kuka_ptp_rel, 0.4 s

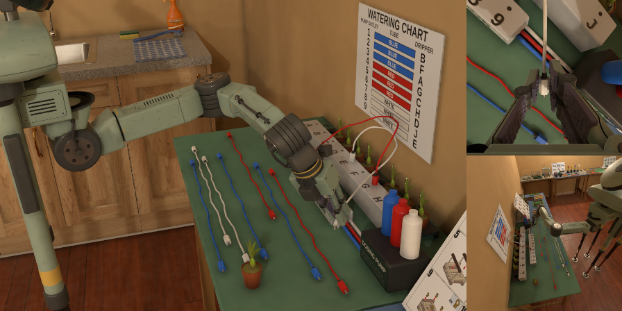R joints -1 99 86 95 -70 -95 55, 708 -386 84, 49 1 -87, 47 -84 26, 13. Torso joints 601. Base. Camera 133 -1215 720, 34 83 -44, 91 -41 -6

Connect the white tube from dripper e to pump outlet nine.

PTP_REL {A1 -6.83, A2 4.18, A3 3.73, A4 12.35, A5 9.23, A6 2.57, A7 2.21}
GRIP(0.0)
